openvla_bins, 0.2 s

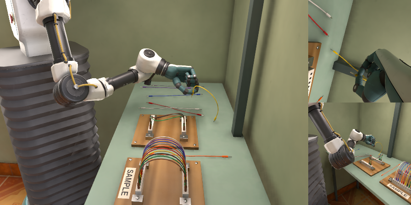R 152 -34 959, 51 74 -44, 82 -25 52, 0, tips 18 37 106, 19 52 108, 7 46 61, -10 44 55, -22 43 50. Base. Camera 513, -1 -90 -44

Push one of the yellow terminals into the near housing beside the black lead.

94 144 121 124 139 129 1 129 132 126 129 125 126 128 127 129 128 128 129 128 127 129 128 128 128
